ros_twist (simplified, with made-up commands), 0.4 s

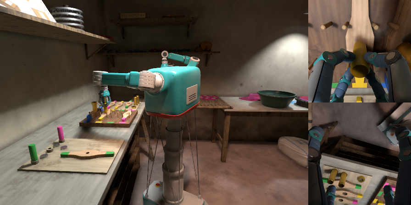R 339 -470 311, 0 0 -100, 0 100 0, 126, tips 0 -73 123, 72 0 123, 0 72 123, -72 0 123. L 560 127 124, 1 0 -100, 30 95 0, 21, tips 0 18 121, 17 0 121, 0 -16 121, -17 0 121. Base. Camera -520 1079 499, 52 -82 -25, -84 -54 -1

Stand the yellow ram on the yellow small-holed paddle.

right_twist: {linear: {x: 0.000, y: 0.000, z: 0.000}, angular: {x: 0.00, y: 0.00, z: 0.00}}
right_gripper: {position: 0.126}
right_thumb: {thumb_x: 0.000, thumb_y: 0.000, thumb_z: 0.000}
right_index: {index_x: 0.000, index_y: 0.000, index_z: 0.000}
right_middle: {middle_x: 0.000, middle_y: 0.000, middle_z: 0.000}
right_ring: {ring_x: 0.000, ring_y: 0.000, ring_z: 0.000}
left_twist: {linear: {x: -0.001, y: -0.001, z: -0.008}, angular: {x: 0.00, y: 0.00, z: 0.00}}
left_gripper: {position: 0.006}
left_thumb: {thumb_x: 0.000, thumb_y: 0.022, thumb_z: 0.017}
left_index: {index_x: 0.031, index_y: -0.001, index_z: 0.026}
left_middle: {middle_x: -0.003, middle_y: -0.030, middle_z: 0.023}
left_ring: {ring_x: -0.029, ring_y: -0.001, ring_z: 0.023}
cmd_vel: {linear: {x: 0.000, y: 0.000}, angular: {z: 0.000}}
